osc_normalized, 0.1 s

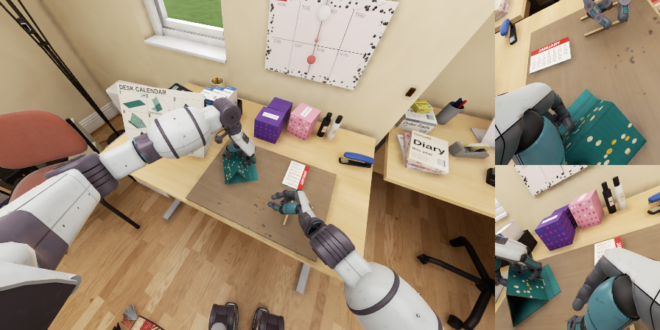R 470 -49 89, 23 79 -57, 91 -38 -16, 1, tips 21 42 154, 24 74 155, 9 54 93. L 652 127 66, -1 36 -93, -3 93 36, 34, tips 23 -21 138, 23 -96 140, 8 -54 93. Base. Head 8 55. Camera 176 10 720, 57 8 -82, 14 -99 0

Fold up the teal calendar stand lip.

[0.000, 0.000, 0.000, 0.000, 0.000, 0.000, 0.98, 0.000, 0.000, 0.000, 0.000, 0.000, 0.000, 0.000, 0.000, 0.000, -0.016, -0.006, 0.005, -0.005, 0.003, -0.093, 0.68, 0.000, 0.000, 0.000, 0.000, 0.000, 0.000, 0.000, 0.000, 0.000, 0.000, 0.000, 0.000, 0.000, 0.000]
